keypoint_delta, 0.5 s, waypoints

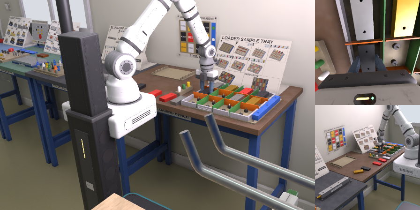R 227 639 1626, 0 100 1, 77 1 -63, 42. Base. Camera 673, -2 40 92, 100 6 0

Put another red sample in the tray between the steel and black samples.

R500498500491500508510501493 B500500500
